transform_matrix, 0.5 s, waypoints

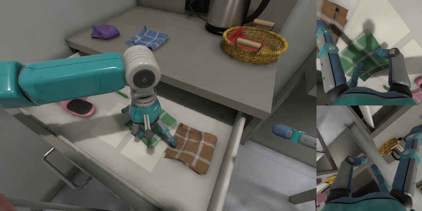R 345 -130 238, 77 18 -61, 59 15 79, 16, tips 0 -15 123, 96 0 109, 0 15 123, -96 0 108. L 340 200 23, 0 0 -100, -100 9 0, 36, tips 0 25 123, 96 0 109, 0 -25 123, -96 0 108. Base. Head 31 49. Camera 143 41 412, 56 34 -75, 52 -85 0
right matrix: -0.236 0.593 0.770 0.345 0.972 0.147 0.184 -0.130 -0.004 0.792 -0.611 0.238; gripper: 0.016; thumb: 0.000 -0.015 0.123; index: 0.096 0.000 0.109; middle: 0.000 0.015 0.123; ring: -0.096 0.000 0.108
left matrix: -0.087 -0.996 0.002 0.340 -0.996 0.087 -0.003 0.200 0.003 -0.002 -1.000 0.023; gripper: 0.036; thumb: 0.000 0.025 0.123; index: 0.096 0.000 0.109; middle: 0.000 -0.025 0.123; ring: -0.096 0.000 0.108
base: 0.000 0.000 0.000
head: 0.548 0.849

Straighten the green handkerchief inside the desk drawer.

right matrix: -0.235 0.596 0.768 0.346 0.972 0.150 0.181 -0.129 -0.007 0.789 -0.615 0.238; index: 0.097 0.000 0.109; ring: -0.097 0.000 0.109
left matrix: -0.123 -0.992 0.006 0.341 -0.992 0.123 -0.011 0.203 0.010 -0.007 -1.000 0.019
head: 0.546 0.846
